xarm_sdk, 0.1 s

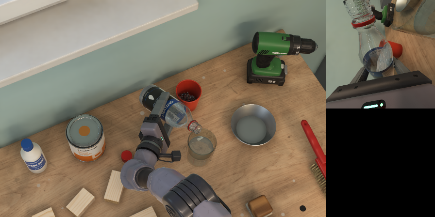R 476 -532 97, -2 -97 -24, -40 23 -89, 73. Camera 311 145 1565, 11 -41 -91, -95 -32 3
arm.set_servo_cartesian([475.7, -531.7, 96.6, -105.0, -23.2, -175.1])
arm.set_gripper_position(565)

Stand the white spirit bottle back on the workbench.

arm.set_servo_cartesian([479.6, -531.6, 109.8, -109.8, -29.3, -170.4])
arm.set_gripper_position(542)
